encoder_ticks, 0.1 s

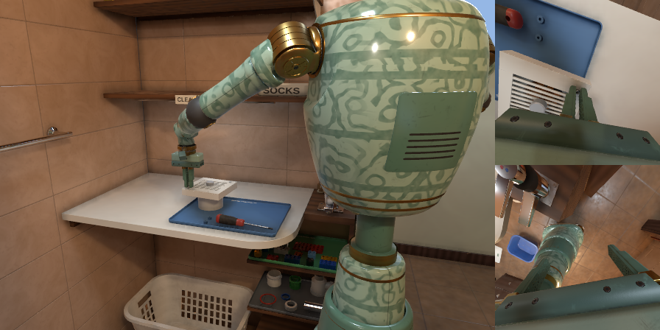R joints 54 49 -89 138 89 -110 113, 238 -169 202, 0 0 -100, 21 -98 0, 110. L joints 47 44 -50 48 88 -87 -4, 489 482 106, 1 0 -100, 44 90 0, 8. Torso joints 502. Base. Camera -779 511 514, 95 -19 -26, -20 -98 0
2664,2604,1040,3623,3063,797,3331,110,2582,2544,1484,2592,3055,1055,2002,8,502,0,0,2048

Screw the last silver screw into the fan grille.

2663,2605,1040,3623,3062,797,3331,110,2582,2541,1488,2588,3054,1052,1652,6,502,0,0,2048
